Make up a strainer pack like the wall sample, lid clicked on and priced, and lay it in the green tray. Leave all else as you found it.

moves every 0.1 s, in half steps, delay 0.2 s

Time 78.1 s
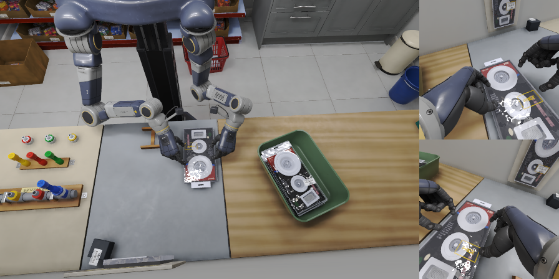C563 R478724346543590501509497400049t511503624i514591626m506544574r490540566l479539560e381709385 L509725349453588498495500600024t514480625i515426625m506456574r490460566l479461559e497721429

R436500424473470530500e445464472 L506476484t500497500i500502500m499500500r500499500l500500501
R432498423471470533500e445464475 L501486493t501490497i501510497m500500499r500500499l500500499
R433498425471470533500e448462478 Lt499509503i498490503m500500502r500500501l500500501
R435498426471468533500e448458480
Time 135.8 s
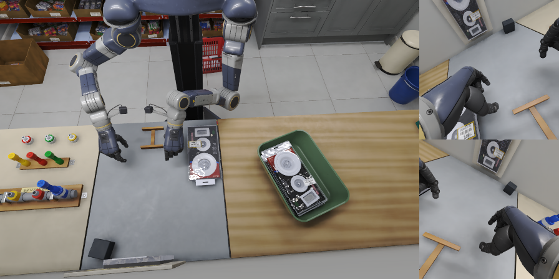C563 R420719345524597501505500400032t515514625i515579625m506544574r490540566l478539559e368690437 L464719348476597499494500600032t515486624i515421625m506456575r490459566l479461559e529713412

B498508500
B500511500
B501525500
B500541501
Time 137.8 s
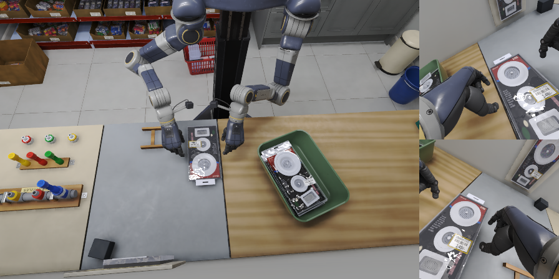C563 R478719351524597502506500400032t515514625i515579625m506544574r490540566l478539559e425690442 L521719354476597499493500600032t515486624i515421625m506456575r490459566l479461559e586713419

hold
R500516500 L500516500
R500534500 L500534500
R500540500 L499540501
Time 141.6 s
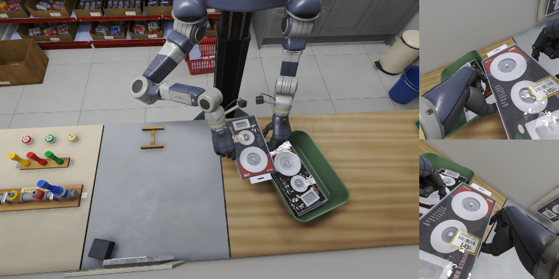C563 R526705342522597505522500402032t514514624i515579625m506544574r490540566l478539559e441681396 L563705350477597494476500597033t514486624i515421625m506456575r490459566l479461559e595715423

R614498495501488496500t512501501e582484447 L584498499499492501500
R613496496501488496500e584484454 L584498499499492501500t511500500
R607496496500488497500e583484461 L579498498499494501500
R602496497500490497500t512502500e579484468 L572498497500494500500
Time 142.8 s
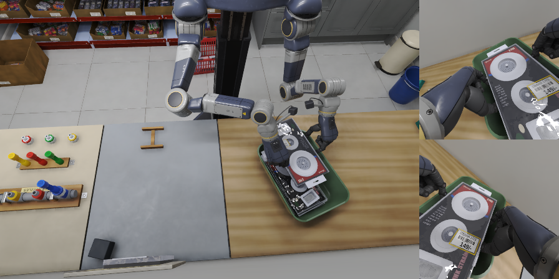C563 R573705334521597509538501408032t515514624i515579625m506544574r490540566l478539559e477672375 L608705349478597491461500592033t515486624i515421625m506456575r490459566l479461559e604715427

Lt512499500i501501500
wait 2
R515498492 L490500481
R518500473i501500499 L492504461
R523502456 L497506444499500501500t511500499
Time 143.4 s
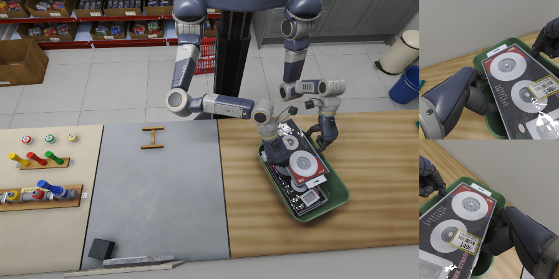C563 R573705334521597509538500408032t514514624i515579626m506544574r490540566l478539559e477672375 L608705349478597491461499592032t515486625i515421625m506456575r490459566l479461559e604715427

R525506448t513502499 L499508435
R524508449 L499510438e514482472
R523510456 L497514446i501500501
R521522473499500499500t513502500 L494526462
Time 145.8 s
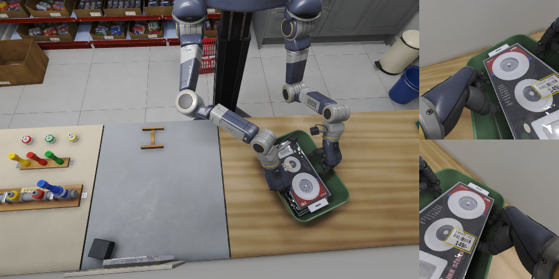C563 R575718314521597510539501408035t523512625i515581625m506544574r490540566l478539559e486673375 L614718330477597491461499592036t522489625i515419626m506456575r490459566l479461559e606713422

R492448506501500499500t496500500e491476492 L499448510499500501500t497500499
R484448509501500496500t495500500e478480494 L500450518497500503500t495499499
R476454518502500494500t496500500 L502452528498500506500
R466454526504500490500 L502454540498500509500
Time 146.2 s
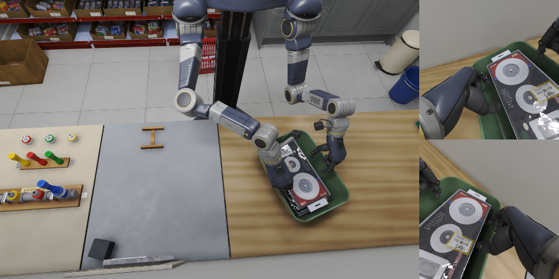C563 R574709314522597510539501408035t520512625i515581625m506544574r490540566l478539559e485670374 L614709331476597491461499592036t519488625i515419625m506456575r490459566l479461559e608711418

R459452534505500488500 L503452551495500512500
R453448538506500487500t499500500 L504448562494500513500
R450442541508500485500 L505444566494500516500
R454448540506500487500e448502513 L504448559495500514500
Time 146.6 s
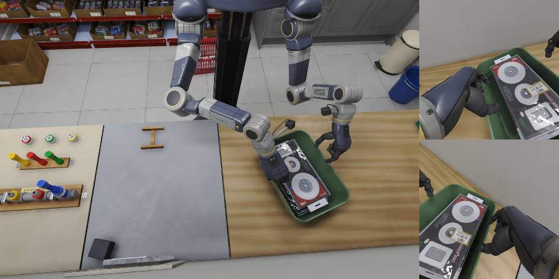C563 R568699319528595512539500408035t516512625i515581625m506544574r490540566l478539559e476670374 L614699339470595488461499592035t515487624i515419625m506456575r490459566l479461559e609710418

R462458533505500488500 L502456549496502510500
R472470523504498493500 L502470534496502507500
R482482514504498496500 L501482523498500506500
R493492507 L501490511500500503500
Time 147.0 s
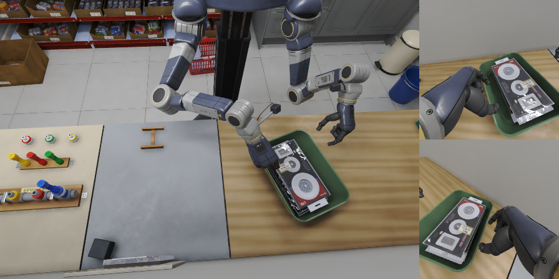C563 R559687327538591516538500408035t515512625i515581625m506544574r490540566l478539559e464671378 L615688351461591484461500592035t515487624i515419625m506456575r490459566l479461559e612709418

R499496504
hold
hold
hold
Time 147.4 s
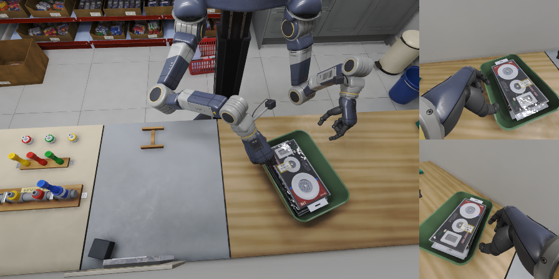C563 R557685329539590518539501408035t515512625i515581625m506544574r490540566l478539559e462671378 L615685354459590483461500592035t515487624i515419625m506456575r490459566l479461559e612709417

hold
hold
hold
hold
R496498502 L496498502
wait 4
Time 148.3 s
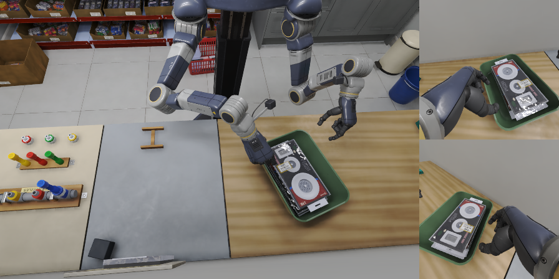C563 R556685329539590518539501408035t515512625i515581625m506544574r490540566l478539559e462671378 L615685354459590483461499592035t515487624i515419625m506456575r490459566l479461559e612709417

hold
hold
hold
hold
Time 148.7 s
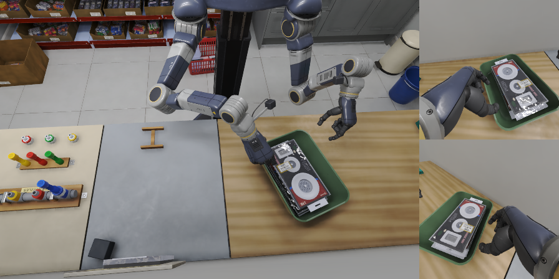C563 R556685329539590518539501408035t515512625i515581625m506544574r490540566l478539559e462671378 L615685354459590483461499592035t515487624i515419625m506456575r490459566l479461559e612709417

hold
hold
hold
hold
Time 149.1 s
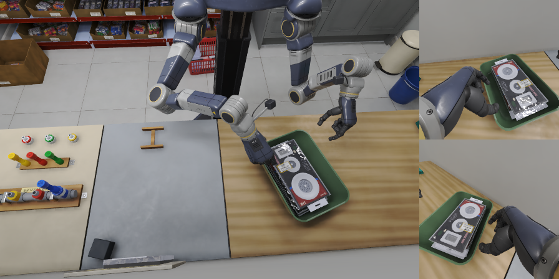C563 R556685329539590518539501408035t515512625i515581625m506544574r490540566l478539559e462671378 L615685354459590483461499592035t515487624i515419625m506456575r490459566l479461559e612709417

done
